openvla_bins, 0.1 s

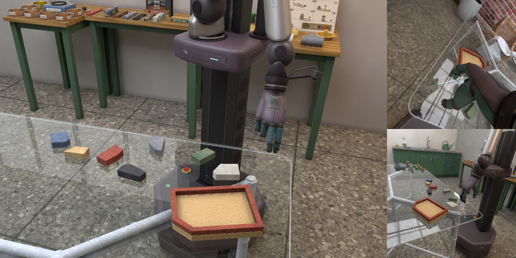R 227 27 1019, 3 75 66, -24 65 -72, 65, tips 15 7 125, 24 87 125, 6 87 125, -10 40 67, -21 39 60. Base. Camera 659, 2 -86 -51

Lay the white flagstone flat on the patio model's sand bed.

113 136 131 123 122 124 171 128 128 128 128 128 128 128 128 128 128 128 128 128 128 128 128 128 128
